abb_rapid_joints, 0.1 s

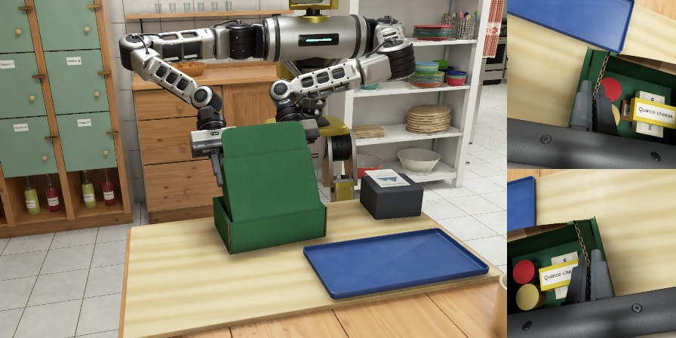R joints 84 79 -108 122 -142 40 61, 469 -308 929, 67 11 -73, 14 -99 -2, 2. L joints 84 -13 -106 87 -134 94 119, 433 -111 928, 66 13 -74, 22 -98 2, 2. Torso joints 442. Base. Camera 1385 -342 1302, -93 11 -36, 12 99 -3
T_ROB_R: MoveAbsJ [84.4,78.7,-108.3,121.5,-142.5,40.1,61.1], vmax, fine, tool0;
T_ROB_R: g_MoveTo 2.1;
T_ROB_L: MoveAbsJ [83.8,-12.9,-106.5,87.4,-134.2,93.6,119.4], vmax, fine, tool0;
T_ROB_L: g_MoveTo 2.1;
Set_torso [442.0];
Set_base [0.0,0.0,0.0];

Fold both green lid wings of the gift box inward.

T_ROB_R: MoveAbsJ [80.6,80.4,-108.1,122.9,-153.1,37.2,68.9], vmax, fine, tool0;
T_ROB_R: g_MoveTo 0.2;
T_ROB_L: MoveAbsJ [83.1,-14.5,-109.3,88.1,-137.4,95.4,123.0], vmax, fine, tool0;
T_ROB_L: g_MoveTo 0.0;
Set_base [0.1,-0.1,0.0];
